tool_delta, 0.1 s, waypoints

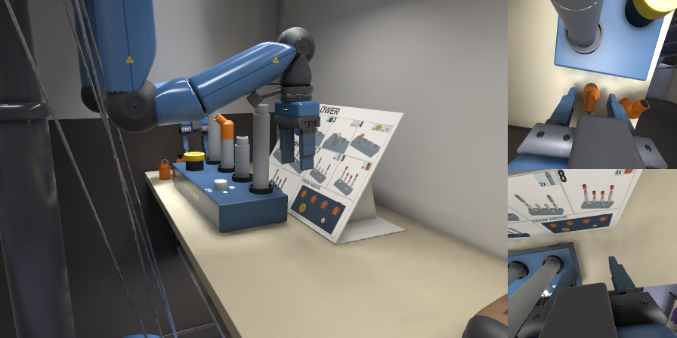R 91 164 744, 5 100 1, 45 -1 -89, 60. L -194 248 1218, 10 97 -23, -91 0 -41, 58. Base. Camera 330, 0 24 97, 100 -1 0

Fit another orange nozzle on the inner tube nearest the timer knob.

R500500499500501500500 L496500515501500498500 B500500500
